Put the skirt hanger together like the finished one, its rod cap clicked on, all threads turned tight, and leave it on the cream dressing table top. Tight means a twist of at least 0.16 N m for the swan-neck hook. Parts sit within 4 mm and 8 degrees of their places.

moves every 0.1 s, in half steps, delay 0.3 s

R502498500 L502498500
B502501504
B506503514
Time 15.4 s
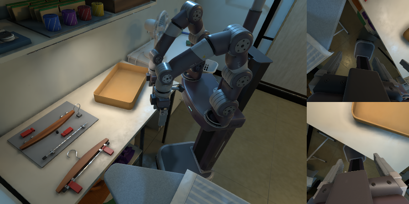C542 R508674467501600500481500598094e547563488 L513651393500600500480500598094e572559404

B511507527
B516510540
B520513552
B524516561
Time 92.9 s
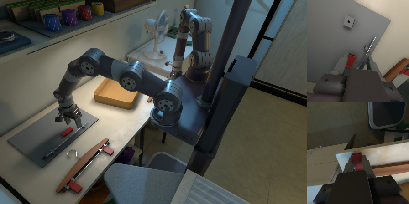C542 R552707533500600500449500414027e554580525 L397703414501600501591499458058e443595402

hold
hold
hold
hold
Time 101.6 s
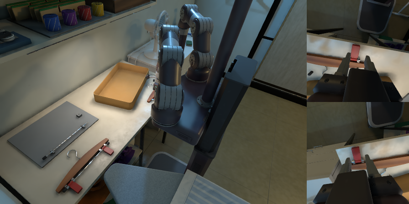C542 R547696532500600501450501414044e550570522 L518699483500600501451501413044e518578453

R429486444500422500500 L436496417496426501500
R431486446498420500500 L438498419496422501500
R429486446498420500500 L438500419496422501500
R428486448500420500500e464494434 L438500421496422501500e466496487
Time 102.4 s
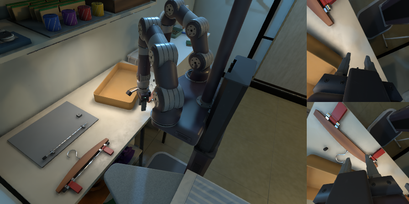C542 R518690509500600500553500415044e527564501 L490697449502600497546497411044e493570441

R429488444500418500500 L423506435496420499500
R429490444500418500500 L422506436498420500500
R432490442498420502500 L422506436498422500500
R432490442498420502500 L422504436498422500500
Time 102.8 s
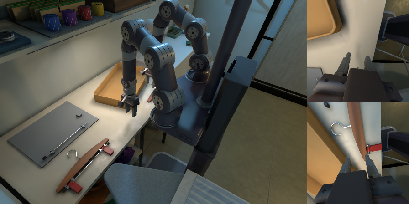C542 R502687497500600501592500460044e519563489 L473697435506600498587494452044e478570428

R431490444500420502500 L422504438498422498500
R433490445500420500500 L422506440498422498500
R431488444500420500500 L422506438498422500500
R433488445498420500500 L420504440498422500500
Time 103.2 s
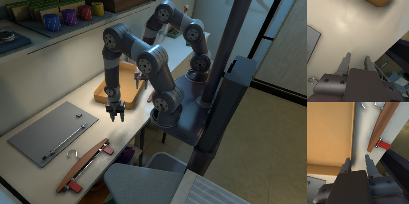C542 R488685485500600500598500518044e514564479 L456697422508600502599492508044e464572414

R433490445498420500500 L420502440500422500500
R433490447500422502500 L420502440500422498500
R435490447500422502500 L419504442500422498500
R435488447500420500500 L419504442500422500500
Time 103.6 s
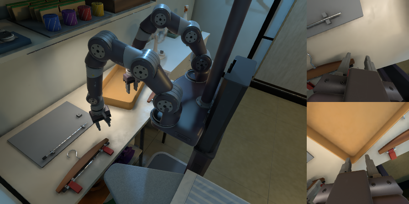C542 R472683473501600500570499571044e509567470 L438698409507600506578490561044e455575401

R436488449500422500500 L418502440500422500500
R441490454498430502500 L419502442502422500500
R458492466498448502500 L417502442502422502500
R483496484500476502500 L419500442500424502500
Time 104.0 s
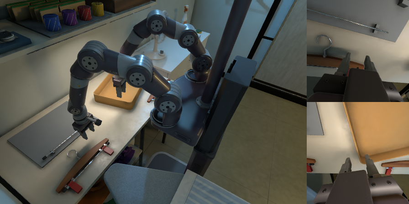C542 R458681462501600501519499598044e504572463 L421699397504599511531488594044e449580389

L419500442502422502500
L419500442502422502500
L418502440502422502500
R502498500500500500500 L418502440499422504500
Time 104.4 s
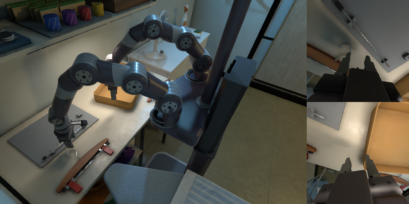C542 R452680457500600500495500600044e502574461 L402700384497599513474487596044e445587379

L425502443499428504500
L436500451499438504500
L457500467499458504500
L480498486499480504500
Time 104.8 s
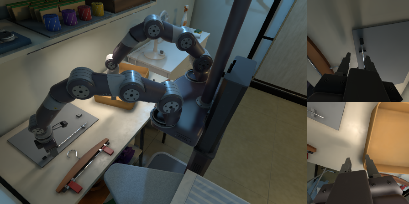C542 R452680457500600500495500600044e502574461 L385701371490599510426486566044e442597373

hold
hold
hold
hold
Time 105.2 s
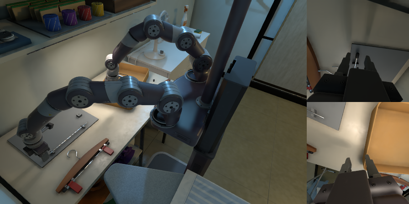C542 R452680457500600500495500600044e502574461 L379701367487599508415485550044e441602372

hold
R504498503 L504496503
L503496505
hold
L504498501
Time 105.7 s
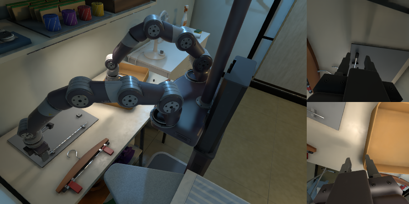C542 R452680458500600500495500600044e502574461 L379701367486599508415484550044e441602372

hold
R504498501 L504500501500500500488
L502510502
L501522504
L502524502
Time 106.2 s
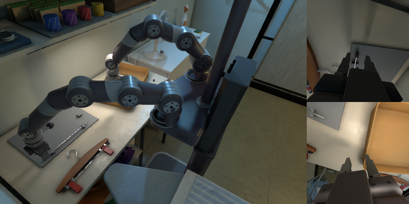C542 R452680458500600500495500600044e502574461 L379702367486599508415484550032e441602372

L502520500
L502514500
L504508501
L504502501
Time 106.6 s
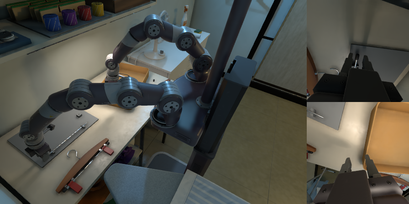C542 R452680458500600500495500600044e502574461 L378706368487599508415485550032e441607372

L502498500
hold
hold
hold
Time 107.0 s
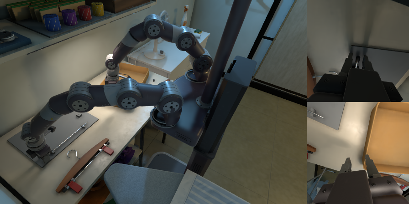C542 R452680458500600500495500600044e502574461 L378708367487599508415485550032e441608372

hold
hold
hold
L504496501500500500468
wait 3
L502488500
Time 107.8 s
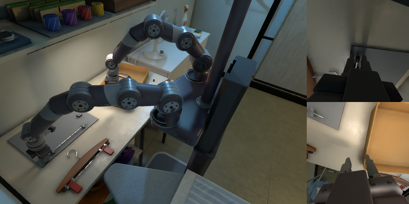C542 R452680458500600500495500600044e502574461 L378708367487599508415485550012e441608372

L502474500
L507458503
L515442507
L536442523499500496500
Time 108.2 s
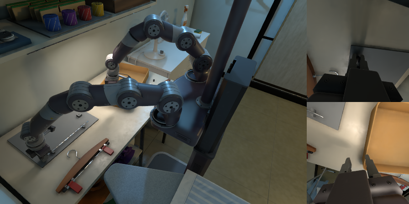C542 R452680458500600500495500600044e502574461 L378706367486599508415484550012e441606372

L567452543498502491500
L588466559496502491500
L598476565494500489500
L600482566494500489500
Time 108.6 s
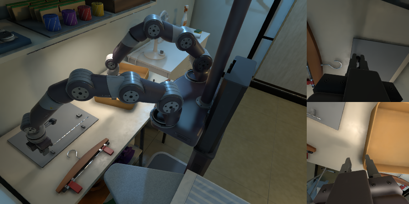C542 R452680458500600500495500600044e502574461 L386695372488599506415487551012e444591375

Re500502500 L598482565494502489500e520446546
L590484560494502489500
L576486549496500491500
L553492532497500493500
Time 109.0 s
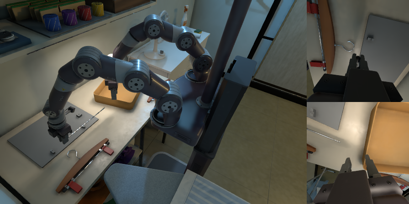C542 R452680458500600500495500600044e502574461 L406691386495600501415495552012e450576385

L526494515
hold
hold
hold
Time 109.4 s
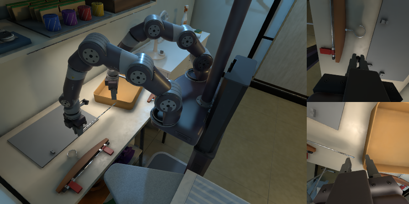C542 R452680458500600500495500600044e502574461 L417689393499600499415500552012e453571391

hold
L504498503
hold
hold
hold
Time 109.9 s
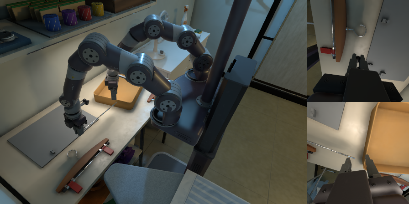C542 R452680458500600500495500600044e502574461 L417689393499600499415500552012e453571391

L504498501 B498497500
B493490500
B487479501
R509496504 B480468501
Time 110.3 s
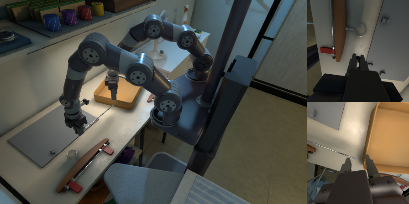C542 R452680458500600500495500600044e502574461 L417689393500600499415500552012e453571391

B474458501
L507494503 B470452501
B468449502
B467447502
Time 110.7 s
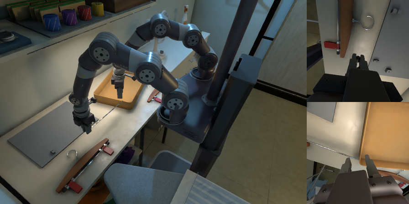C542 R466680464500600500495500600044e516574468 L431689400500600499415500552012e467570398

B468449501
B470454501
B474459501
B479467501
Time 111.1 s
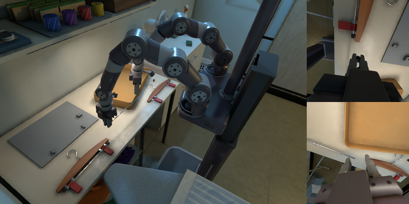C542 R492680477500600500494500600044e539574480 L458689413499600499414500552012e491571409

B486478501
B493490500
L496502497502500498500
hold
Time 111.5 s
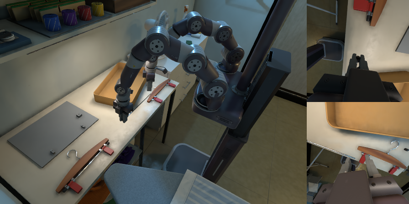C542 R506680484500600500494500600044e554575487 L471689419499600498414500551012e506571416

hold
hold
hold
hold
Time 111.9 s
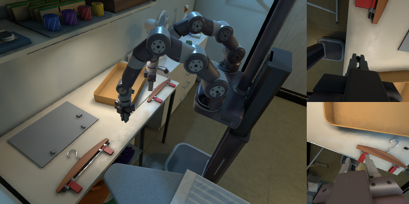C542 R505680483501600500494500600044e555575487 L470690419500600499414500551012e507571417

hold
hold
R504520503500500500460 L503524505
R509544506500500500460 L506550511
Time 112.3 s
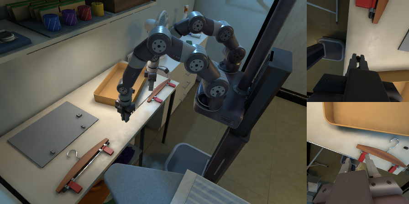C542 R506680484500600500494500600044e555574487 L471689419500600499414500551012e507571417

R509562506500500500464 L506566513
R509570508 L506570511
R509566506500498502500 L505560507
R509550504 L504544503
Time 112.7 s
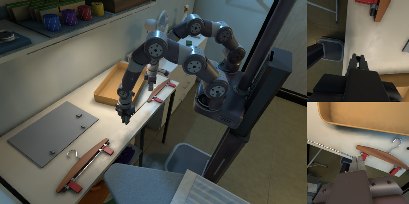C542 R506689484501600500494500600000e553580488 L472699421500600499414501551012e503579418

R507526503 L504530501
R506508503 L504520501
L502508500
hold
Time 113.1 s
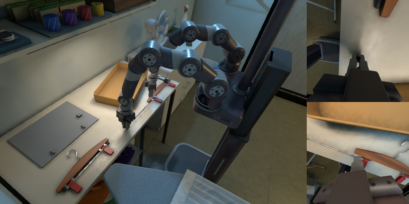C542 R508700485500600500493500600000e550587488 L472710421500600499414500551012e500588419

hold
R513500529
R525504560
R537508584
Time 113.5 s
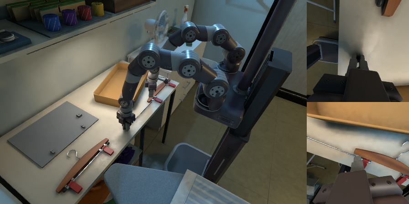C542 R508700486500600500493500600000e550587488 L472711421500600499414500551012e499589419

R545512598
R543512598
R537512584
R526520558
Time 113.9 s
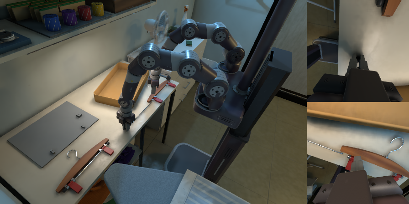C542 R516703505500600499493501600000e551586499 L472711421500600499414500551012e499589419

R514526533
R508526514
R506520503
R502510500
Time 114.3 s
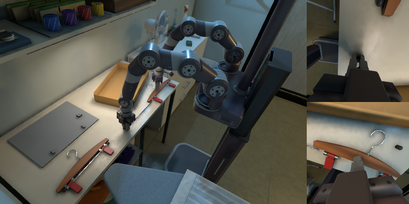C542 R520707515500600499493501600000e552588508 L472711421500600499414500551012e499589419

R502508500
hold
L502498502
L504498503
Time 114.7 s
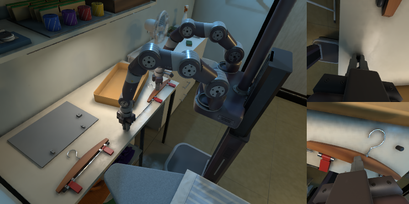C542 R520709516500600500493500600000e552590509 L472711421500600499414500551012e499589419

L506498509
L509498516
L508498514
L505496505
hold
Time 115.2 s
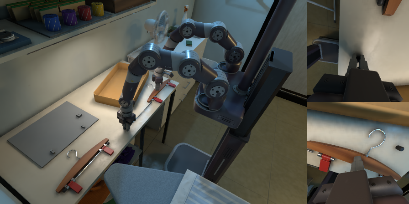C542 R520709516500600500493500600000e552590509 L473712423500600499414500551012e499589420

L502498500
hold
hold
hold
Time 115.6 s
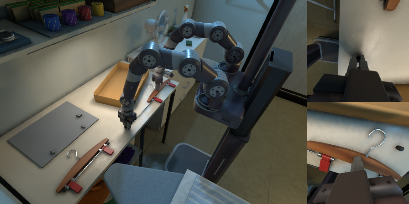C542 R520709516500600500493500600000e552590509 L473711423500600499414500551012e499589421

L500498502
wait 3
L505496505
L508496510
L508498512
L508498512
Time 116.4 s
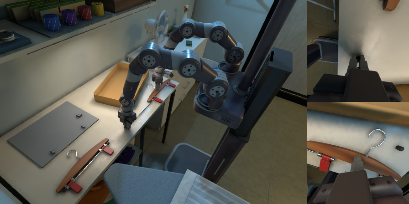C542 R520709516500600500493500600000e552590509 L473711424500600499414500551012e499589421

L508498512
L510496514
L509496516
L509498516
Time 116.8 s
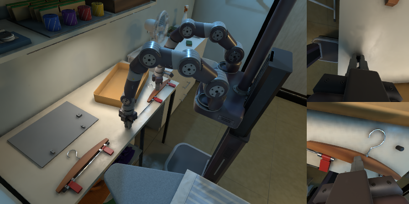C542 R520709516500600500493500600000e552590509 L475711426500600499414500551012e500588423

L508498510
hold
hold
hold
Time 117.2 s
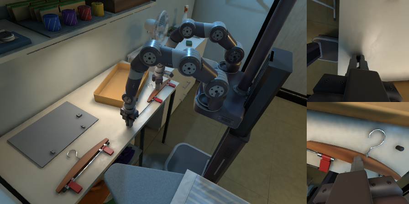C542 R520709516500600500493500600000e552590509 L476711429500600499414500551012e501588425

L511496518
L522494537498498502500
L533494553
L539496564500500500500
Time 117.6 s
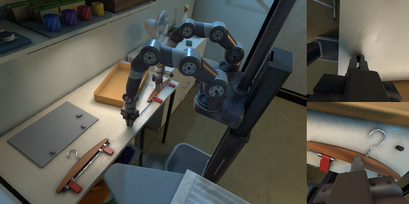C542 R520709516500600500493500600000e552590509 L477711430500600499414500551012e501588426

L543498573
L546500578
L548498580500500500500
L550498579
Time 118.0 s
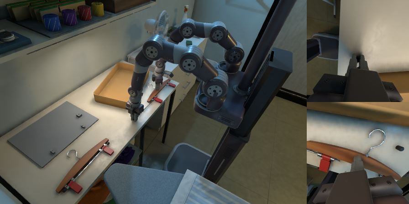C542 R520709516500600500493500600000e552590509 L485710443499600498414500551012e505586437

L545498574500500500500
L540500567
L532502555502500498500
L525504541505500497500
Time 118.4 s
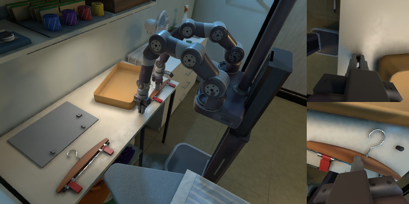C542 R520709516500600500493500600000e552590509 L496710462498600497414500551012e512586451

L514502525
hold
hold
L500498500
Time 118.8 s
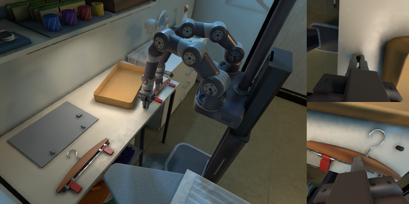C542 R520709516500600500493500600000e552590509 L500711469500600499414501551012e516587457

L502498502502498500500
L505498507
L508496512
L510496514
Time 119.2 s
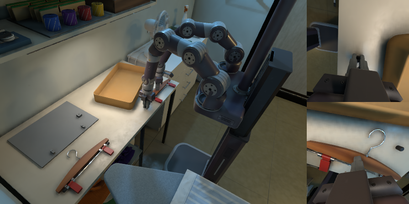C542 R520709516500600500493500600000e552590509 L501711469500600499414500551012e516587457

L508498512
L506498509
L506498509
L506498511
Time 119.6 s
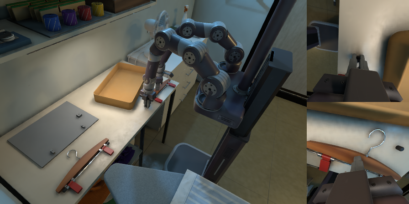C542 R520709516500600500493500600000e552590509 L502711471500600499414500551012e518587459

L506498511
L506498511
L506498509
L505498507500498500500
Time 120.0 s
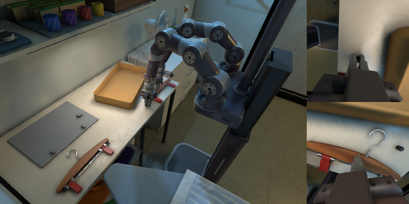C542 R520709516500600500493500600000e552590509 L503711473500600499414500551012e519587460

hold
hold
hold
L500498500500498502510
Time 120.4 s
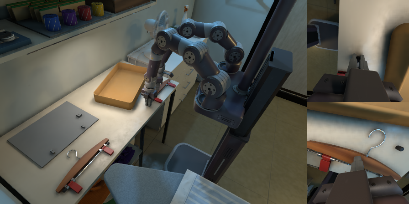C542 R520709516500600500493500600000e552590509 L504711475500600499414500551012e520587461

L500498500500498502509
L502498498500500500500
hold
L499500494505500495500
L495500483514500490500
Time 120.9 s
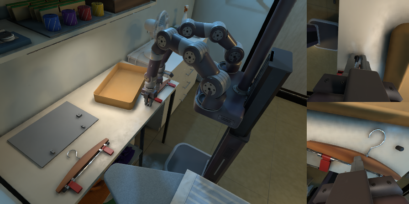C542 R520709516500600500493500600000e552590509 L504711475499600499414500550021e520587461

L488500475520502490500
L487500473523502488500
L492500480518502489500
hold
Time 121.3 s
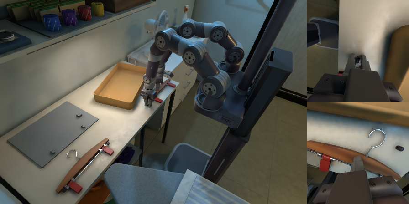C542 R520709516500600500493500600000e552590509 L502711471505600508414500551021e516587454

L500498500
L502498500500500500500
hold
hold
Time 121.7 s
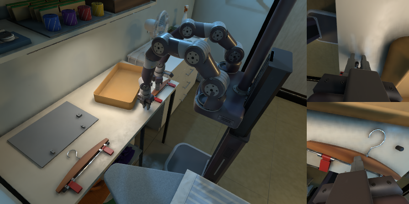C542 R520709516500600500493500600000e552590509 L501711469510598516414500551021e514588448

L502500500500500500479
hold
hold
hold
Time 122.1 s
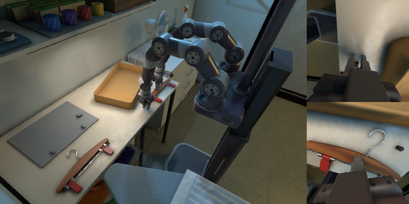C542 R520709516500600500493500600000e552590509 L501711468510598516414500551021e514588448

hold
L502498502
L505498507
L511498516
L518500526
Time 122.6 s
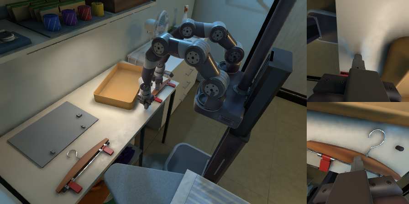C542 R520709516500600500493500600000e552590509 L501711469510598516414500551000e514588448

L524500537
L523498539
L522498535
L518498526
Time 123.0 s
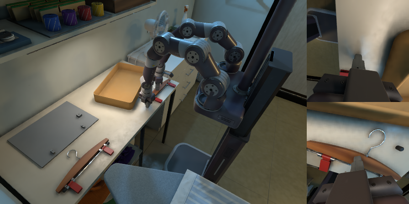C542 R520709516500600500493500600000e552590509 L504711474510598516414500551000e517589452

L512498521
L508498512
hold
L502496502
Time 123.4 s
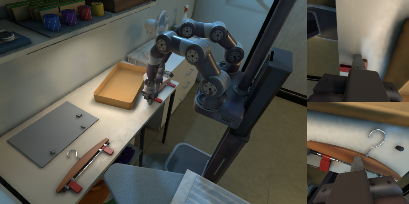C542 R520709516500600500493500600000e552590509 L508711480510598516414500551000e520589456

L498490498
R502500498 L497478495
R502484498 L498462498
R502476498 L502462498
